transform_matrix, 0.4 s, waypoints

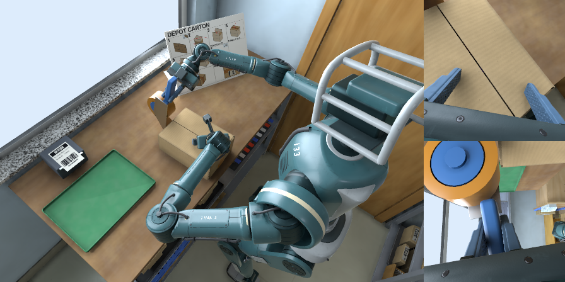R 619 31 248, 5 87 -50, -98 -5 -19, 22. L 428 12 123, 44 -41 -80, -69 -73 0, 104. Base. Camera 99 557 1038, 28 -49 -82, -79 -60 9
right matrix: 0.192 -0.980 0.053 0.619 -0.495 -0.051 0.867 0.031 -0.847 -0.192 -0.495 0.248; gripper: 0.022
left matrix: 0.583 -0.685 0.436 0.428 -0.547 -0.728 -0.413 0.012 0.600 0.002 -0.800 0.123; gripper: 0.104
base: 0.000 0.000 0.000

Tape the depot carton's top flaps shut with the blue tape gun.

right matrix: 0.173 -0.984 0.037 0.611 -0.496 -0.055 0.866 0.031 -0.851 -0.168 -0.498 0.248; gripper: 0.000
left matrix: 0.594 -0.681 0.429 0.429 -0.547 -0.733 -0.404 0.014 0.589 0.006 -0.808 0.118; gripper: 0.105
